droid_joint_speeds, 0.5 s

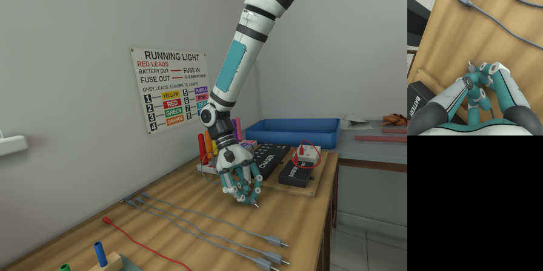R joints -1 53 93 14 61 16, 513 64 13, -44 21 -87, 79 -37 -49, 22, tips 0 30 95, 11 -2 143, 10 -6 122, 6 -15 112, -11 -2 143. Torso joints 659. Base. Camera 308 489 319, 59 -77 -24, -80 -58 -13

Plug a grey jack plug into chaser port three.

[0.05, -0.25, 0.03, 0.19, -0.14, -0.74, 0.85, 0.000, 0.000, 0.000, 0.000, 0.000, 0.000, 0.000, 0.000, 0.000, 0.000, 0.000, 0.000, 0.000, 0.000, 0.000, 0.000, 0.000, 0.000, 0.000]
